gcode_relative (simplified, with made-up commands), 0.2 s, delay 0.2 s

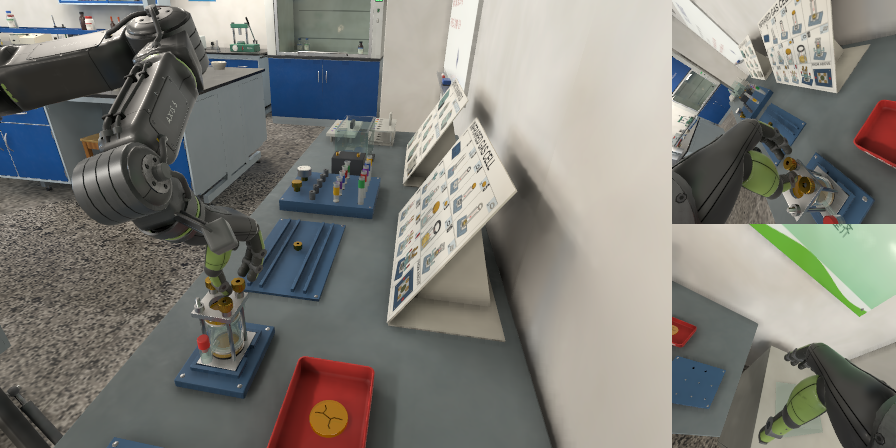R 502 -149 423, 0 0 -100, 100 0 0, 96, tips 15 -12 123, 21 106 124, 4 106 125, -13 107 122, -28 104 102. L 473 281 138, -10 10 -99, -12 -99 -8, 25, tips 15 -27 124, 24 -67 125, 6 -67 125, -10 -40 66, -22 -39 60. Base. Camera 787 -55 467, -38 79 -48, 90 44 1

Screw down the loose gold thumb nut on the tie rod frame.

T1 G91 G1 X0.2 Y0.2 Z0.0
T2 G91 G1 X0.6 Y-0.1 Z-1.4 A0.2 B0.0 C5.4 S14.6
T2 M100 (thumb) 0.1 -0.9 0.0
